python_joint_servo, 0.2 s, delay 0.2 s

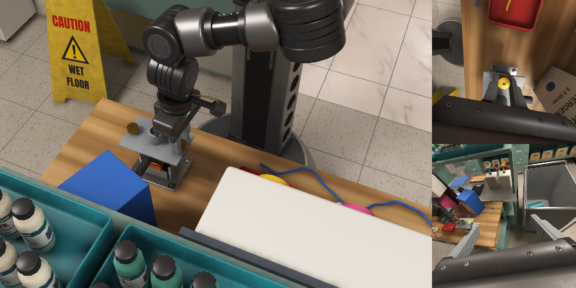R joints 20 105 12 138 -50 6 -52, 442 -373 428, 74 34 -58, 42 -91 -1, 110. L joints 101 14 -112 99 -70 7 89, 512 112 121, 0 1 -100, 100 8 0, 23. Torso joints 800. Camera 1029 536 972, -51 -33 -79, -54 84 -1
right.servo_j([0.347, 1.841, 0.209, 2.416, -0.879, 0.103, -0.901])
right.gripper.move(0.110)
left.servo_j([1.756, 0.239, -1.950, 1.724, -1.219, 0.126, 1.553])
left.gripper.move(0.023)
torso.move(0.800)

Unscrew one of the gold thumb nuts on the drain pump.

right.servo_j([0.348, 1.841, 0.210, 2.414, -0.879, 0.105, -0.901])
left.servo_j([1.752, 0.240, -1.936, 1.722, -1.234, 0.121, 2.505])
left.gripper.move(0.012)
